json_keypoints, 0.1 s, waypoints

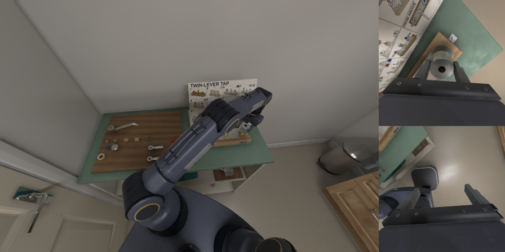R 331 -351 1286, 0 0 -100, 0 -100 0, 110. L 611 -55 968, 0 0 -100, -42 -91 0, 54. Base. Head 25 52. Camera 41 31 1584, 56 27 -78, 43 -90 0
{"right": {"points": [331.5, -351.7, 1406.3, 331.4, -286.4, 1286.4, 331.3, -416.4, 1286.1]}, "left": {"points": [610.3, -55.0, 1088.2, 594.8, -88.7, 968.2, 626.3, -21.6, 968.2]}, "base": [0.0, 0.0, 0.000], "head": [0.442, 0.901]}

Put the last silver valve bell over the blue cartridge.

{"right": {"points": [331.4, -351.6, 1406.3, 331.4, -286.4, 1286.4, 331.2, -416.4, 1286.2]}, "left": {"points": [609.9, -55.0, 1080.3, 596.6, -83.6, 960.1, 623.3, -25.2, 960.4]}, "base": [-0.2, 0.0, 0.000], "head": [0.439, 0.901]}
